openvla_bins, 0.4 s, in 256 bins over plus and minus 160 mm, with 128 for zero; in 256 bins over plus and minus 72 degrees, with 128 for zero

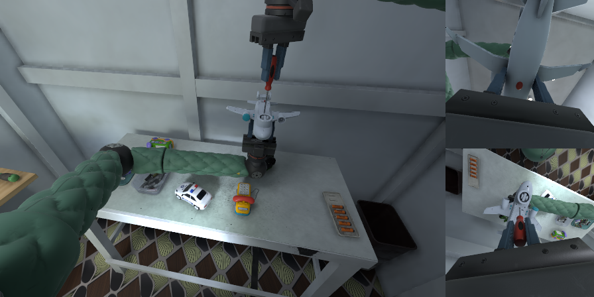R 119 -183 449, 1 76 65, -91 27 -30, 22. L 123 -87 560, -1 -77 -64, -99 -10 13, 51. Base. Head 9 39. Camera 684, 0 -77 -64

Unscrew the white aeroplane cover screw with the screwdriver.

129 127 128 128 63 73 1 128 128 128 128 128 128 96 128 128 128 128 128
